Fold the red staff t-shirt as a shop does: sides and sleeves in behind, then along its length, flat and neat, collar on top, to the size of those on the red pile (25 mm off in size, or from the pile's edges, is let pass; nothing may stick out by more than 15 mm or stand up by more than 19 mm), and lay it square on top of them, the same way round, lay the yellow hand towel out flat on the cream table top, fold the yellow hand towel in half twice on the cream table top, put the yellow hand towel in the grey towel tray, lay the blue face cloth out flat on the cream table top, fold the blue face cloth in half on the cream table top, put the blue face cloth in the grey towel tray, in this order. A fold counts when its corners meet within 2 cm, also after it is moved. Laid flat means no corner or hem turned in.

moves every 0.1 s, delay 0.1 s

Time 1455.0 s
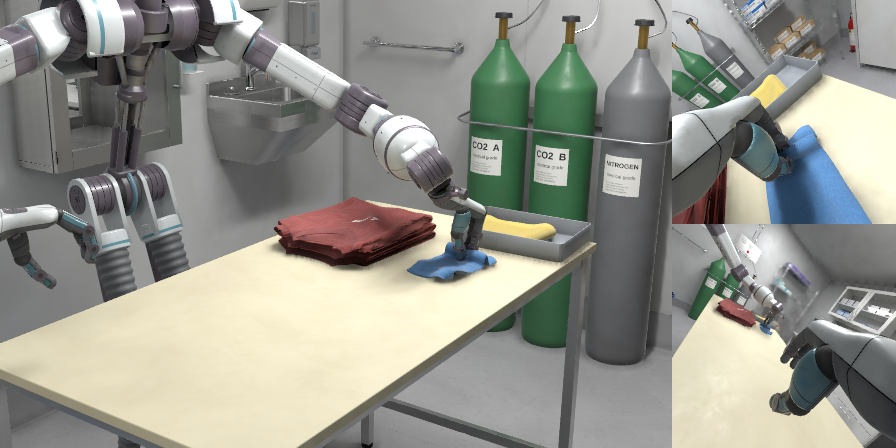C517 R381645661544587523576450541060t521518653i530598655m506598655e285581724 L582684799502600501428502431006t521462654i530436655m506435654e519614885

Li499514495
hold
hold
Lm501506498
hold
Lt502478494
L500505500
Lm500506497
L500504501
Li500514494
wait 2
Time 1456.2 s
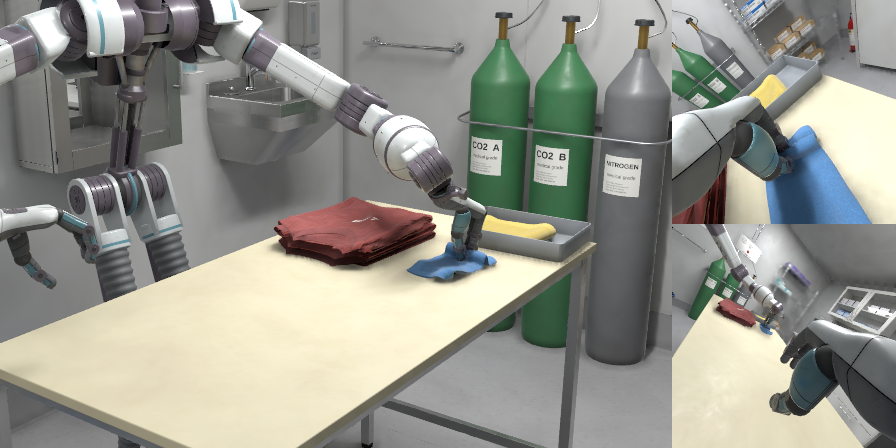C517 R381645661544587523576450541060t521518653i530598655m506598655e285581724 L582684799502600501428502431005t521462654i529436655m506435654e519614885

hold
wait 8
L500501500
L500499500
L500495500500499500500
